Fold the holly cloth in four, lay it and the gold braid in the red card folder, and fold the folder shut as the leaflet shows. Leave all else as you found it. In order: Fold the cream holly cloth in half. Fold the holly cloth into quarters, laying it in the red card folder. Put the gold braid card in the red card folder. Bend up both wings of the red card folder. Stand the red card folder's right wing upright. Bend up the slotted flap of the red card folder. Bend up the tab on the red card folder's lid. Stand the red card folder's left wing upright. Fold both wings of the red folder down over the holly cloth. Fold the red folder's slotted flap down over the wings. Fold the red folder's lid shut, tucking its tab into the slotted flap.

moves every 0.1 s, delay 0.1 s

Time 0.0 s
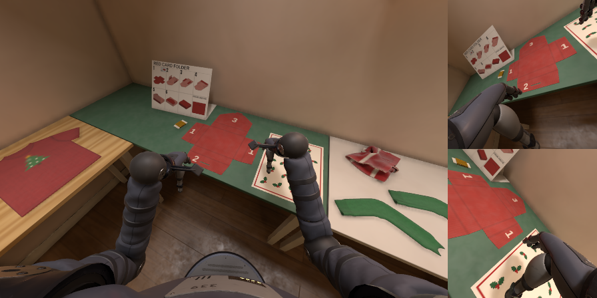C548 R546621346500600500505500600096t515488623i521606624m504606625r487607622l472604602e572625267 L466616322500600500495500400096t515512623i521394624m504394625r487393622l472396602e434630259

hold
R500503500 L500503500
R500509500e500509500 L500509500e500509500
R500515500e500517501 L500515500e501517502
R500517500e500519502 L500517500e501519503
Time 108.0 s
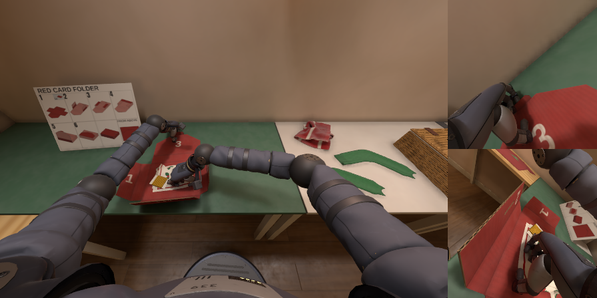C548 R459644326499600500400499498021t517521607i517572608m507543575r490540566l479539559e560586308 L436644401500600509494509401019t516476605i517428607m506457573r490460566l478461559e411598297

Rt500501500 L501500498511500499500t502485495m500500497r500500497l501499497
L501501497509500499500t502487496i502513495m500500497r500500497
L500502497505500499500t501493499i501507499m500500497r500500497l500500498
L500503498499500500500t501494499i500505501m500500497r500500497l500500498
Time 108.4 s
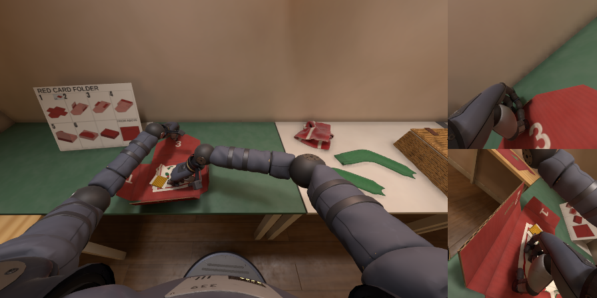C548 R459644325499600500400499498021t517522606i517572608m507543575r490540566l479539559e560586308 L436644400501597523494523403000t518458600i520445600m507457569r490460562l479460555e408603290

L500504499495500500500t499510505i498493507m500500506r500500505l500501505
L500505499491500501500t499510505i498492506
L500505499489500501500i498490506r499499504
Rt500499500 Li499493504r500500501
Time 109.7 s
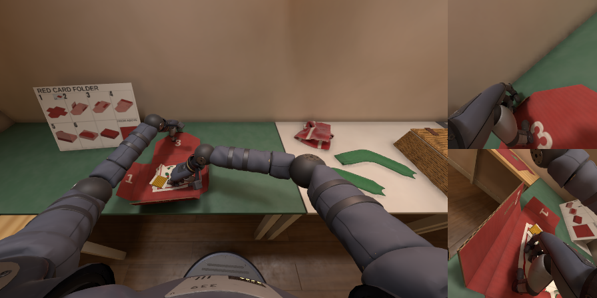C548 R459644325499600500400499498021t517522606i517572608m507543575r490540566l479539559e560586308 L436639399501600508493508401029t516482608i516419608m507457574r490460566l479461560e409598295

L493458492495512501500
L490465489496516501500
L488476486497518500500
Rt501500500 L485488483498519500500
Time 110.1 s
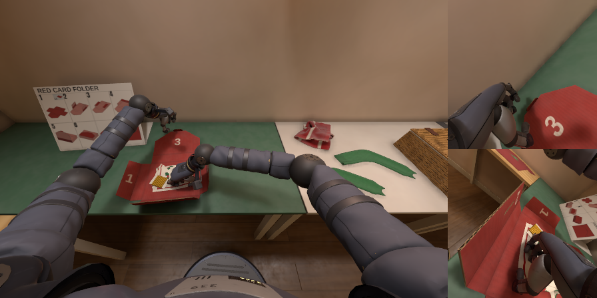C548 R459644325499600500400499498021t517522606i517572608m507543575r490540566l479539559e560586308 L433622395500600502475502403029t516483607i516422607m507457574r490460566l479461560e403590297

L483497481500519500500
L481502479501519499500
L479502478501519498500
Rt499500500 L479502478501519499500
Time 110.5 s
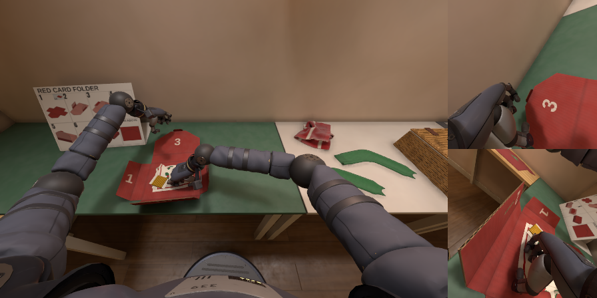C548 R459644325499600500400499498021t517522606i517572608m507543575r490540566l479539559e560586308 L427618387500600502449501414029t516483607i516422607m507457574r490460566l479461560e395588292

L479503477501519499500
L478504477501520498500
L477504476501520498500
L477504475501519498500
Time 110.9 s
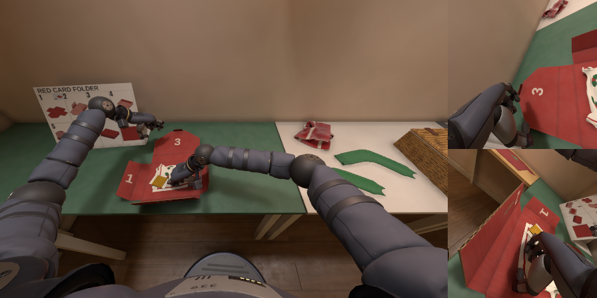C548 R459644325499600500400499498021t517522606i517572608m507543575r490540566l479539559e560586308 L418619377503600503427504432029t516483607i516422607m507457574r490460566l479461560e389588285

L477504474500519498500
L477505474500519498500
L477505473501519498500
L477507471501519498500e489494488
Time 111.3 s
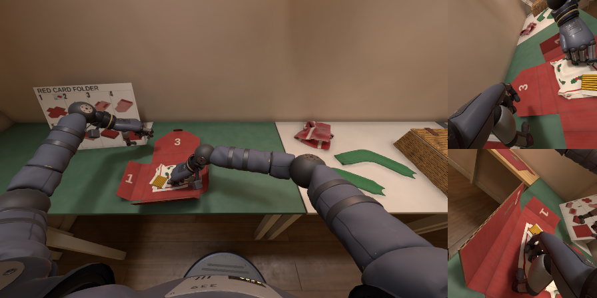C548 R459644325499600500400499498021t516522606i517572608m507543575r490540566l479539559e560586308 L408621366507600504411508455029t516483607i516422607m507457574r490460566l479461560e384586279

L478508469500519498500
L483512465499517498500
L488517464499514498500
L495522472500509499500
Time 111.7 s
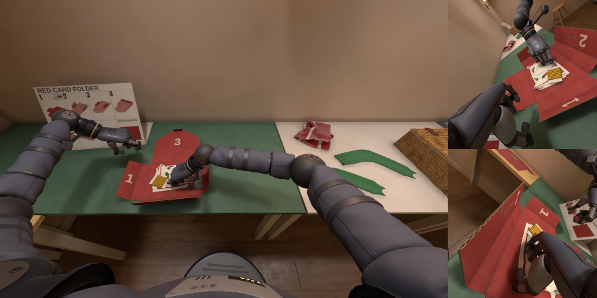C548 R459644325499600500400499498021t516522606i517572608m507543575r490540566l479539559e560586308 L400624352511599502402511481029t516483607i516422607m507457574r490460566l479461560e379585273

L501526482
L504525489
L503520494
L501511497
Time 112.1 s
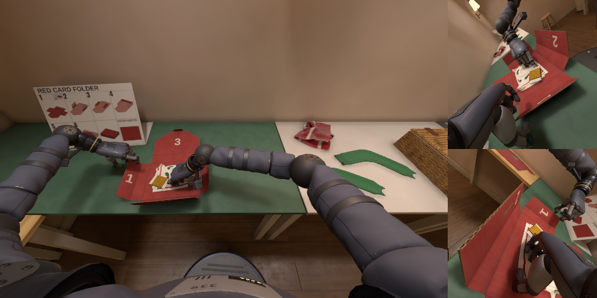C548 R459644325499600500400499498021t516522606i517572608m507543575r490540566l479539559e560586308 L400634342512599502401512489029t516483607i516422607m507457574r490460566l479461560e377587265

hold
Ri499503502 L500500501
hold
hold
Ri499503503
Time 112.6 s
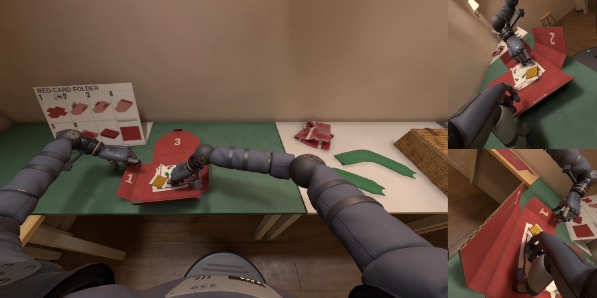C548 R459644325499600500400499498021t516522606i517572607m507543575r490540566l479539559e560586308 L400636341512599502401512489029t516483607i516422607m507457574r490460566l479461560e378588264

L502503501500500499500
L506506501500500498500
L511510501500500496500
L515512502500500494500
L518511503500500494500
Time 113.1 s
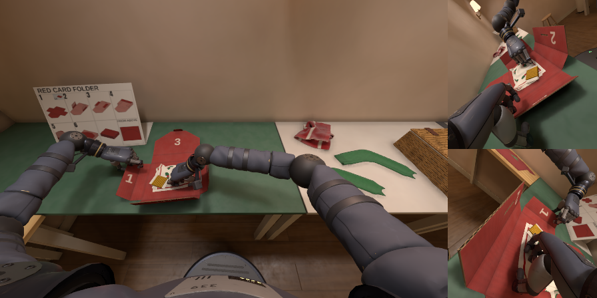C548 R459644325499600500400499498021t516522606i517572608m507543575r490540566l479539559e560586308 L403639342515599502402515489029t516483607i516422607m507457574r490460566l479461560e379590265

L520508503501500496500
L519501502500500502500
L517492502499500510500
L516486503498500516500
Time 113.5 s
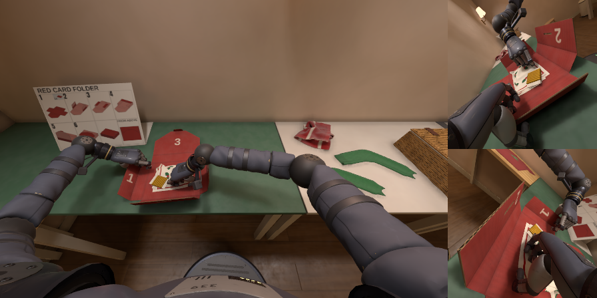C548 R459644325499600500400499498021t516522606i517572607m507543575r490540566l479539559e560586308 L411642342519598502402519489029t516483607i516422607m507457574r490460566l479461560e381593265

Rt501500501 L517487502498500517500
L518491502498500517500
L520495502498500518500
L520498503498500516500
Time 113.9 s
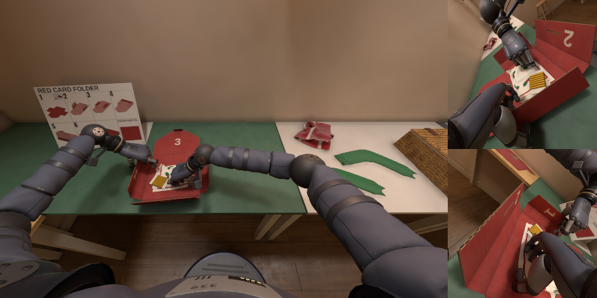C548 R459644326499600500400499498021t517522606i517572608m507543575r490540566l479539559e560586308 L416636343495600499401495488030t516484607i516422607m507457574r490460566l479461560e380590268

L518501503499500513500
R501506500 L512502502499500509500r499500500
Rt500499500
Lt499498499r499500501
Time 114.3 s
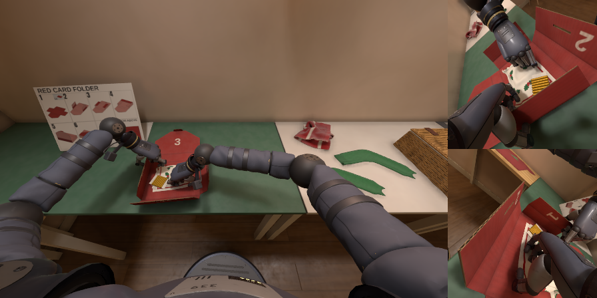C548 R459644326499600500400499498021t517522607i517572608m507543575r490540566l479539559e560586308 L422635344475597497404475489030t517484607i516422607m507457574r490460566l479461560e383590274

hold
Lr501500500
Lt499499500r501500500
hold
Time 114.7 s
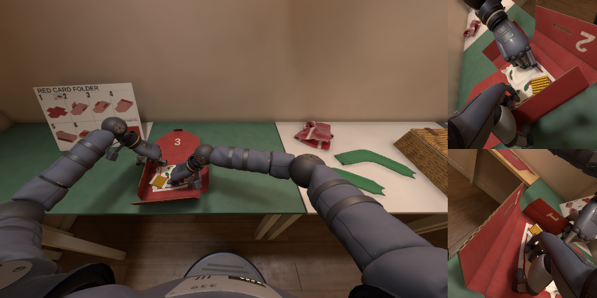C548 R459644326499600500400499498021t517522606i517572608m507543575r490540566l479539559e560586308 L423635344474597497404474489029t516483607i516422607m507457574r490460566l479461560e383590274

L498501501500500499500
L492501500501500494500
L485500499501500489500e490494487
L478496498501500485500
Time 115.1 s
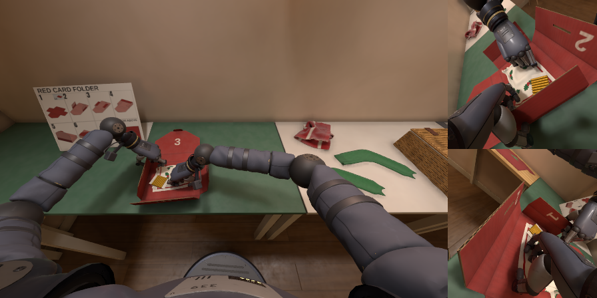C548 R459644325499600500400499498021t517522606i517572608m507543575r490540566l479539559e559586308 L421635344478597498403478489029t516483607i516422607m507457574r490460566l479461560e382589273

R501502500 L477491498502500482500
R502492500 L482483499502500482500t500501500
R501477500 L488477500501500485500
R500461500i500500499 L494475500501500489500
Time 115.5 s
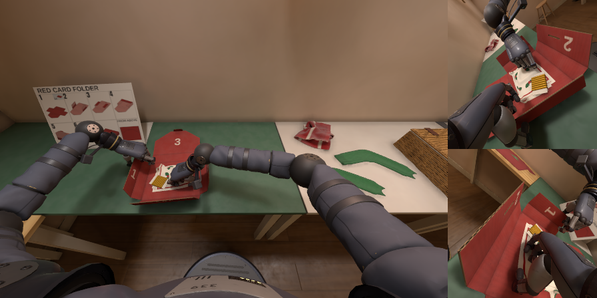C548 R460643325500600500400500498022t517521607i516574610m507543575r490540566l479539559e560586308 L414631343502600500401502488028t515483607i516422607m507457574r490460566l479461560e378587266

R502452500t498491504i499508503 L498475499501500492500t499505505i499495507
R506450500500500501500t498487512i499515514e509474509 L499473499501500491500t500509513i499488518
R514454502500499502500t499480516i500522515e517476507 L499471499501500489500t500518516i500480516
R530464504500499504500t498475511i501521507 L500474500501500489500t498523510i501482507
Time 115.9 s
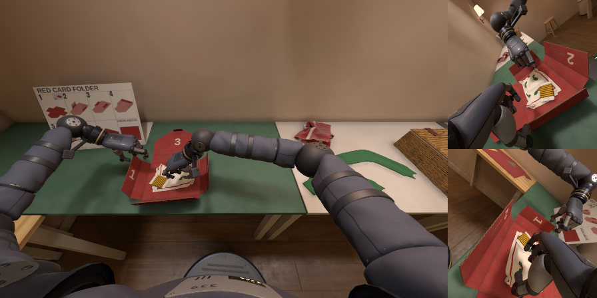C548 R461624325499600500400499498035t516514612i515584617m507543575r490540566l479539559e563577312 L413620343517599502402517489037t515488613i515415618m507457574r490460566l479461560e377585265

R545474505499498506500t501482504 L502478500500500490500t500518503
R554483505499498507500t501491500i500506499 L503482500500500491500t501508500i500494499
R556489505499498507500t501496499 L503486499501500492500t501503499
R555493505499498507500 L503491499501500493500
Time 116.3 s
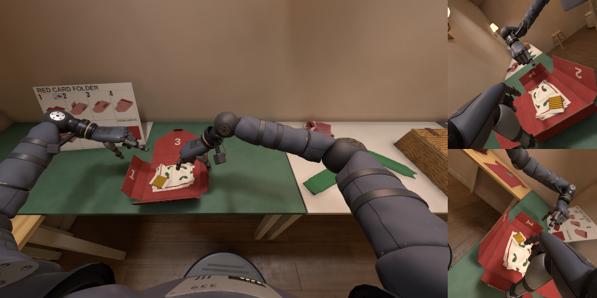C548 R477612327491600500400491495069t516490623i515605624m507543575r490540566l479539559e581574310 L414610343532595503406532489070t515511623i515396624m507457574r490460566l479461560e376584265

R552495505499498507500t499499500e548505475 L502493500501500494500
R545498505499498506500e538503477 L502494500500500495500
R533500504500498504500 L503496500500500496500
R517500502500499502500
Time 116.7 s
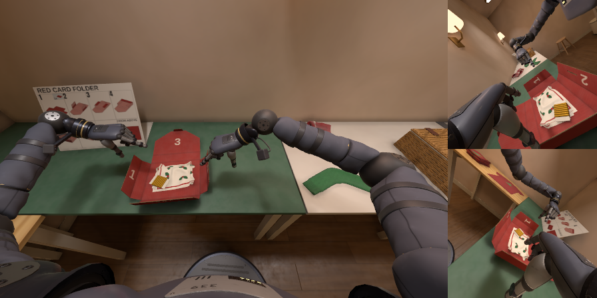C548 R499609330481598499402481493072t515488623i515606624m507543575r490540566l479539559e601576300 L415606343540591505409541489071t515512623i515396624m507457574r490460566l479461560e376585265

L500500500
R499500500
hold
hold
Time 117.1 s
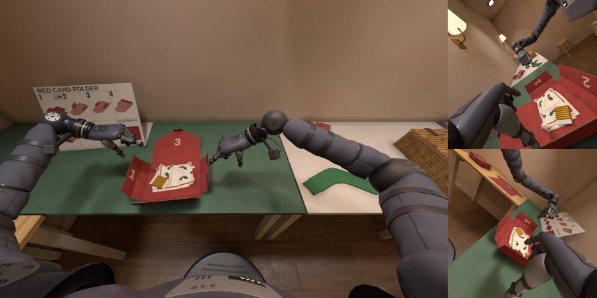C548 R503610330479598498403479492071t515488623i515606624m507543575r490540566l479539559e605577297 L415606343542591505410542489071t515512623i515396624m507457574r490460566l479461560e377586265

hold
R500500499 L501499499
R500500499
hold
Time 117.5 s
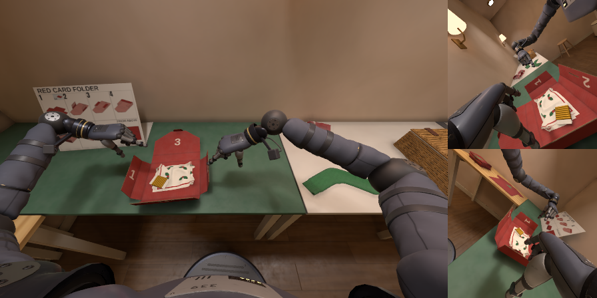C548 R503610330479598498402479492071t515488623i515606624m507543575r490540566l479539559e604577297 L415606342542591505410542489071t515512623i515396624m507457574r490460566l479461560e377585265

hold
hold
Lt500501500i500496499m500499501
Lt500507497i502489495m499494514r499499505l500500502
Lt500516492i503484492m497470536r498488532l500499518
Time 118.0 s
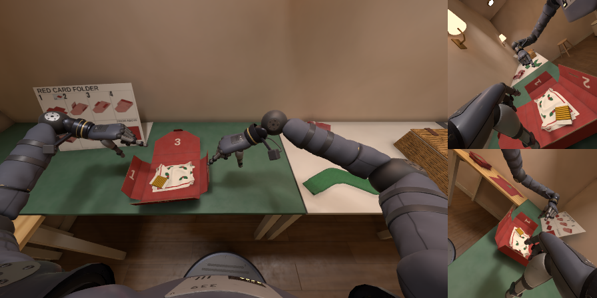C548 R503610330479598498402479492071t515488623i515606624m507543575r490540566l479539559e605577297 L416606342542591505410542489073t515513623i515394623m507456576r490460566l479461560e377585265

Lt501520487i505482488m497441537r496453548l496477541
Lt500517487i504486488m499429518r498420533l492434535
Li503490491m501442497r499424504l490418503
Lt498504496l492441482
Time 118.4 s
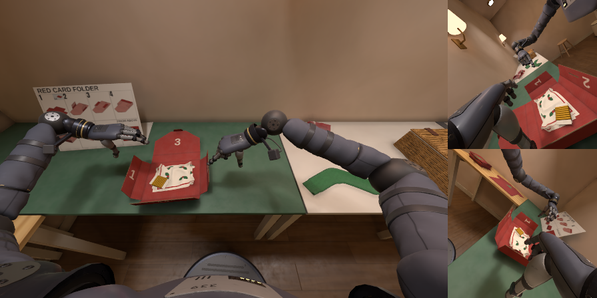C548 R503610330479598498402479492071t515488623i515606624m507543575r490540566l479539559e604577297 L416606342542591505410542489096t516534609i521374610m504389615r487398616l472416606e377585265

Lt497501498r501484491l500479485
Lt499500499l501493492
Rt507504501i500503499m499500501 Lt501500499r500498499
Rt537526501i503513494m499501517r500499508l500500502
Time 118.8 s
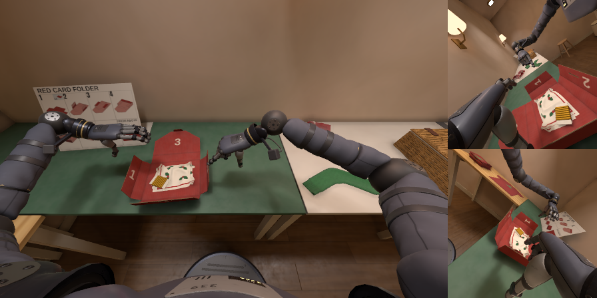C548 R503610330479598498402479492071t515488623i515606624m507543575r490540566l479539559e605577297 L416606342542591505410542489096t514536606i521370607m504370608r488370604l470376585e377585265

Rt558557487i507528484m497533547r498512538l499500516
Rt550581467i509532477m498587540r494557553l492524541
Rt509586454i508523482m499604506r493599523l482567534
Rt481562464m501574479r495588491l481579507
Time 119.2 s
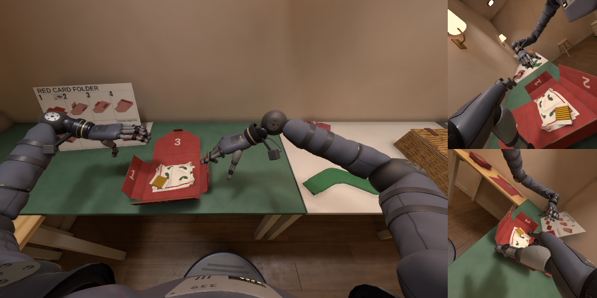C548 R503610330479598498402479492047t580557602i523635607m503603627r486574619l476550593e604577297 L416606342542591505410542489096t515536606i521370607m504370608r487369604l469375583e377585265

Rt480529484i502504495m501520488r499538485l489552488
Rt489508497i501503497m500500499r500508494l498517490
Rt498495507i502494506m500468518r501489508l500504497
Rt492489513i502481515m501417508r503444516l503477512
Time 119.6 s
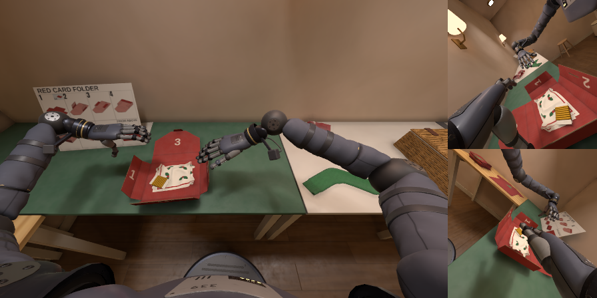C548 R503610330479598498402479492026t559601577i526640601m504644610r483637605l460617591e604577297 L416606342542591505410542489096t515536606i521370607m504370608r487369604l469375583e377585265

Rt483483516i503480515m501400466r506406487l512433505
Rt476483511i501481511m501432440r506419447l517423471
Rt482488507i501489505m500479451r503462441l512451451
Rt491495501i500495501r501495467l507486464
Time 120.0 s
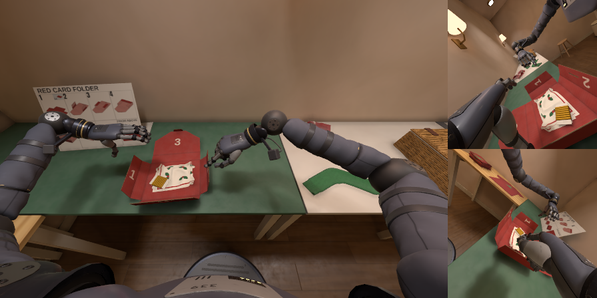C548 R503610330479598498402479492000t538583594i529613621m505539575r490537578l474540581e605577297 L416606342542591505410542489096t515536606i521370607m504370608r487369604l469375583e377585265

Rt498498500i500499499m500501494l502500489
Rt500498499i500502498r500500497l501501495
R505506502i500503498l501500498 L497503499500500499500
R513516504i501504497l500500498 L493509498500500497500
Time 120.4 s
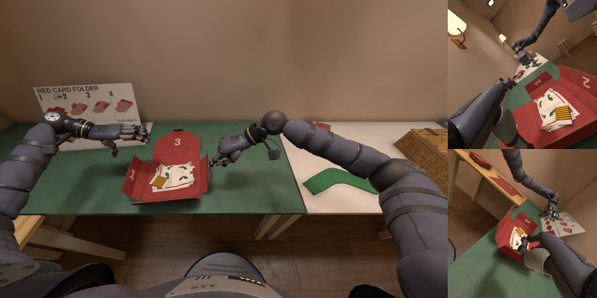C548 R503610330479598498402479492000t533579595i528606624m505541564r490537559l478537556e605577297 L415606342542591505410542489096t515536606i521370607m504370608r487369604l469375583e377585265

R520529507t499500500i501504497l500501499 L491518498500500495500
R523539509i501504497l500501499 L491527499501500494500
R514537507 L500529500501500495500
R497526502 L514526501
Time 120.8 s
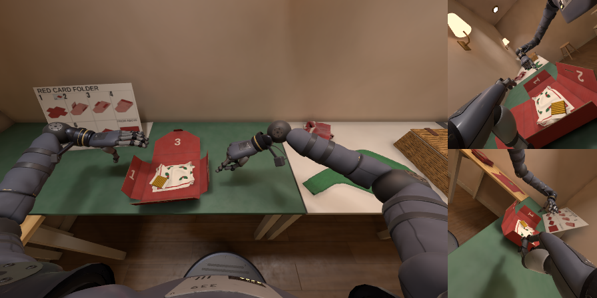C548 R511623333479598498402479492000t532578594i528606624m505541564r490537559l478538555e607582293 L412615342549587506414549490096t515536606i521370607m504370608r487369604l469375583e378589264

R483512498 L522517502e504508500
R478502497e488500510 L523506502
R478497497 L521497502
R479494498 L520494502500500501500
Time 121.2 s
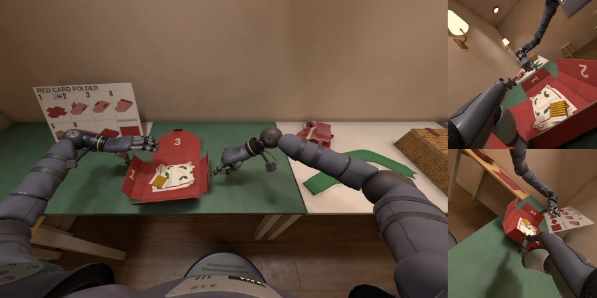C548 R504627333479598498402479492000t532578594i528606624m505541564r490537559l478538555e604585294 L421620343550587506414550490096t515536606i521370607m504370608r487369604l469375583e380593264

R479495497 L520496502500500502500
R479497498 L520498502500500503500
R478501498i500504497 L521501502499500505500
R478503498i500504497 L522504502499500507500
